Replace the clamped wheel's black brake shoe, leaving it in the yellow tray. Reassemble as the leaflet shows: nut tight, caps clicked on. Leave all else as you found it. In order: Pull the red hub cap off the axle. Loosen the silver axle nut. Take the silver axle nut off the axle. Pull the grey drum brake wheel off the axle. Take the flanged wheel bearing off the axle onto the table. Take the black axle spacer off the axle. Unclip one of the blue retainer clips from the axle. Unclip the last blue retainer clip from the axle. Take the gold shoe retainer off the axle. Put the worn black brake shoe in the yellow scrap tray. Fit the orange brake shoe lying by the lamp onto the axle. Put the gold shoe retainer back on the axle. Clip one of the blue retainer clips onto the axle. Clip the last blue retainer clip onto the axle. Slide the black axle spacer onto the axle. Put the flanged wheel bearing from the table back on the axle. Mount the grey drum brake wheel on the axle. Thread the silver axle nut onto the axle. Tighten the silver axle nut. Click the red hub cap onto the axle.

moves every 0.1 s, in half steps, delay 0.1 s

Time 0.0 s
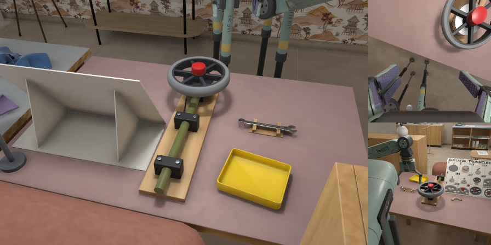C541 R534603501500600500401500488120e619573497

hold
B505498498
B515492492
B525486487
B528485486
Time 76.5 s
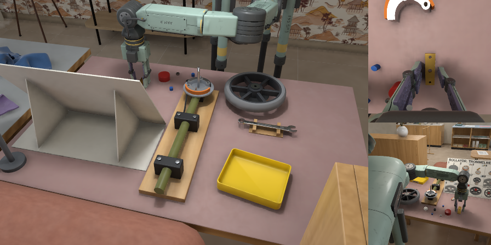C541 R452656492500600500403500524037e540596471

R539408482500500500540
R559412474500500500540
R573424469500500500540
R583438466
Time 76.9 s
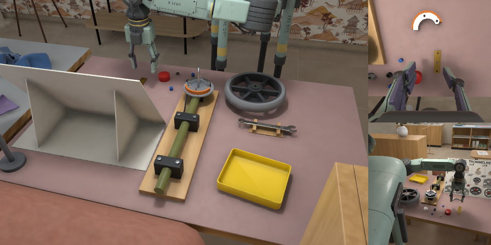C541 R460637488500600500403500524065e548588471

R589444461
R594452458
R598460456
R599470458e594490506
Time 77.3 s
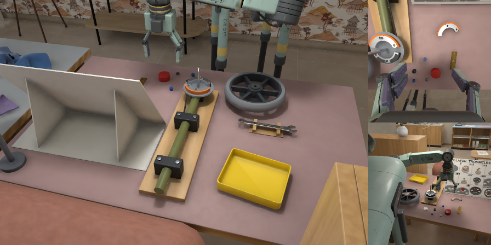C541 R478625480499600499403499524097e566583470

R600480457501498497500
R594496458
R579516463
R550540477
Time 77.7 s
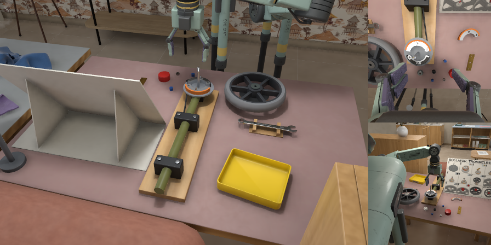C541 R501621471499600500403500523097e590584471

R519558493
R503576498
R500582500
R500566500
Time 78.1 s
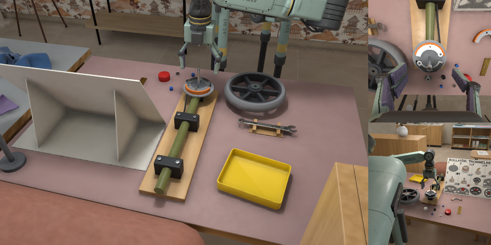C541 R505635469500600500403500523097e594592470

R500540500
R500518500
R500508500
hold
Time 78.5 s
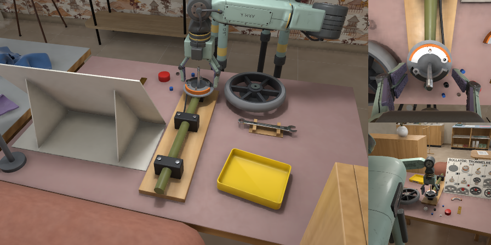C541 R505642469500600500403500523097e594594469

hold
R500500500500500500460
R500500500500500500460
R500500500500500500460
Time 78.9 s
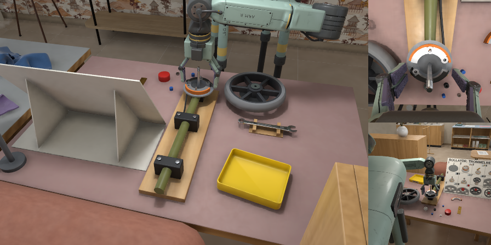C541 R505643469500600500403500523095e594594469

R500500500500500500460
R500500500500500500460
R500500500500500500490
R500500500500500500490
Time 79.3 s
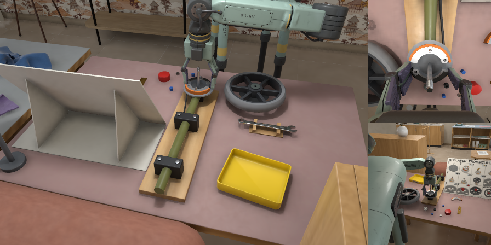C541 R505643469500600500403500523079e594594469

R500500500500500500490
hold
hold
hold
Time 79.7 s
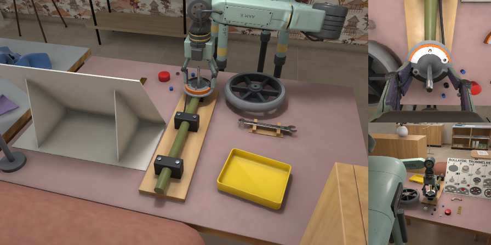C541 R505643469500600500403500523079e594594469

hold
R500480500
R500458500
R500428500
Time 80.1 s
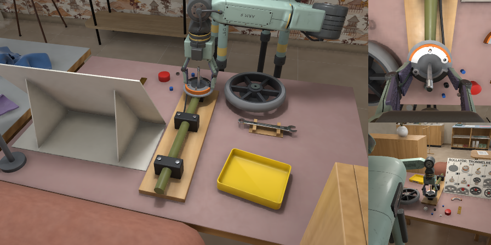C541 R505640469500600500403500523079e594592470

R499412498
R505420490
R510444475500502500500
R522474443500504500500
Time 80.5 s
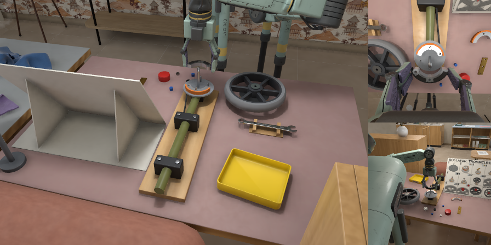C541 R506624467500600500403500523079e593585472

R533496414500506500500
R540516403e522518500
R541526397500504500500e522498508
R541532397497506499500e516496506
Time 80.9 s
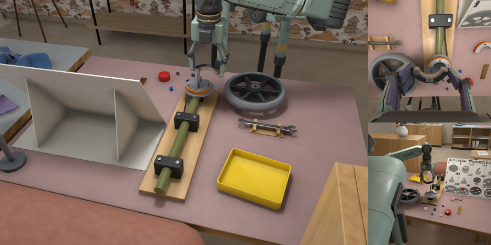C541 R513623449500600501404500527079e597587472

R541532397497506499500
R541536397497506499500
R539538398497506499500
R539538398497506499500
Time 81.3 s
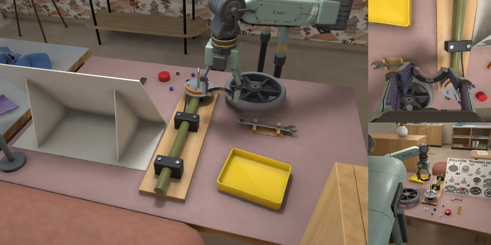C541 R520629431500600501405500531079e598590471

R539538398498506501500
R540538400498506501500
R539536398497506499500
R539536398
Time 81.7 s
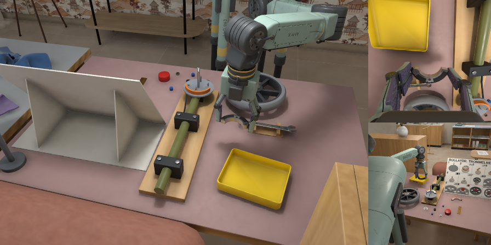C541 R529637409499600501406499535079e594595469

R537534402497504499500
R533530414497504499500
R523522435496504498500
R514512460
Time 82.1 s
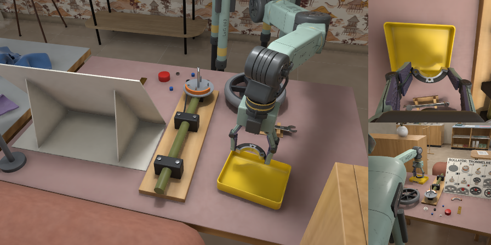C541 R537644389499600502407498538079e582599465

R507506481e483514496
hold
hold
hold
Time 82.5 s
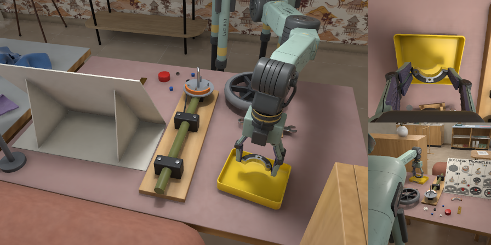C541 R539646384500600500408500539079e576602465

hold
R499504498500466500500
R499508498500432500500
R498510501500414500500
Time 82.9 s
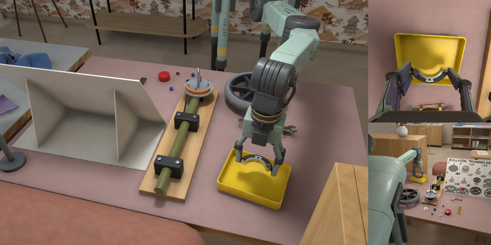C541 R539646384500600500404500530079e576602464

R500508500498406501500
R500506500498402501500
R498504501501402502500
R498504501501404502500
